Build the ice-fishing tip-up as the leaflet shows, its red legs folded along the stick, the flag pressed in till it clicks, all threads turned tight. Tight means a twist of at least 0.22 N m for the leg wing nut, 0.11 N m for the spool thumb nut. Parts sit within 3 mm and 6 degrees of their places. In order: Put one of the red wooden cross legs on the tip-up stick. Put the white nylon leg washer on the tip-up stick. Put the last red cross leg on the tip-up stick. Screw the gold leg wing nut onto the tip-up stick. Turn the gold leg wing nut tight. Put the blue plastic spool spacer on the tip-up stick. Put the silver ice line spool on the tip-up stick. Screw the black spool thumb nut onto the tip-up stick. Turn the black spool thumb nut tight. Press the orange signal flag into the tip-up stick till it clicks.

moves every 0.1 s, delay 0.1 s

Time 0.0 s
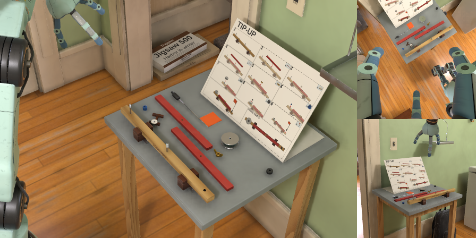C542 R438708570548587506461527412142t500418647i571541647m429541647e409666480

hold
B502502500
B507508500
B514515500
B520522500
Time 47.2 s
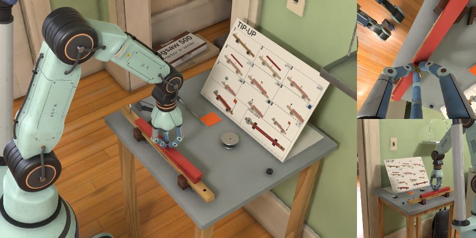C542 R493791544500600500591500542010t500488647i514506647m489507646e440670508

R501501501500555500500
R501501501500555500500i491499496m505497497
R501501501500555499500
R502501500500551499500t500504498i494500497m504498498
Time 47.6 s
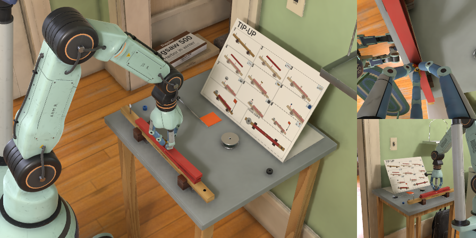C542 R493791545500600500592500461010t500488647i513506646m488506646e440670508

R502500500500532500500t500501500i498500500m502500500
Rt500499500i501501500m500501500
Rt500497500i503502501m498502500
R501501500t500495500i505503500m496503500
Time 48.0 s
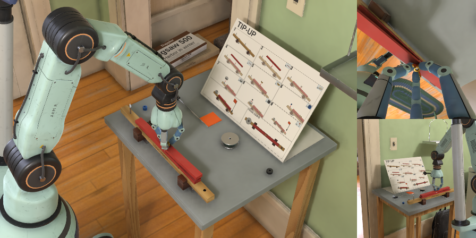C542 R493791545500600500577500436013t500487647i514507647m487506647e440670508

Rt500482499i514509500m485510500
Rt500480499i511507500m483511500
Rt500486499m489507500
Rt500497500m497502500
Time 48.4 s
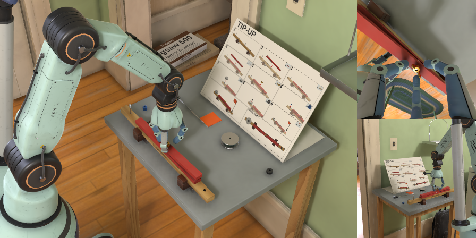C542 R493791545500600500577500437043t500469646i525514647m474515647e440670508

Rt500502500i500501500
Rt500503500
hold
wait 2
R504497497500492500500
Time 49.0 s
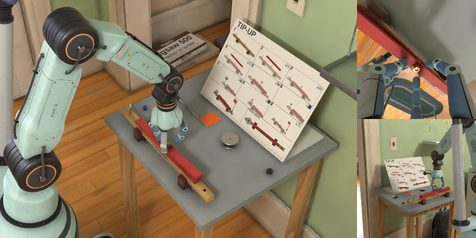C542 R493791545500600500578500437044t500470646i526515647m474515647e440670508

R508495496500484500500
R511497502500481500500
R513499510500481500500
R516500511500481500500
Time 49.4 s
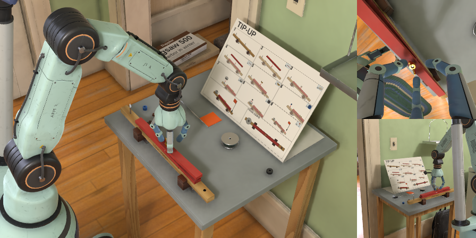C542 R496790544500600500588500453044t500470646i526515647m474515647e441670508

R519500506500482500500t500501500
R518500499500482500500
R514500493500481499500t500503500
R507500488500481499500t500504499
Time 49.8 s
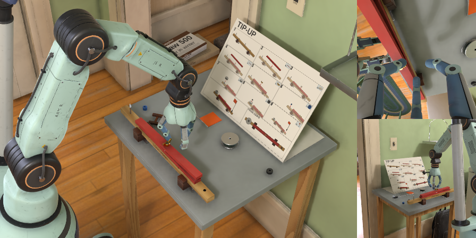C542 R504790546500600500599500484046t500467647i526515647m474515647e446673511

R500500486500481500500t500505499
R491500489500481500500t500504499
R485501493500481500500
R481501501500481500500
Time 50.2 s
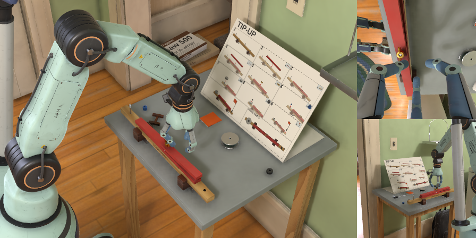C542 R504790542500600500600500509042t500474646i526515647m474515647e445672509

R481500508500481500500t500496501
R484500515500481500500t500495502
R489500521500481500500t500494502
R497501523500481500500t500494501
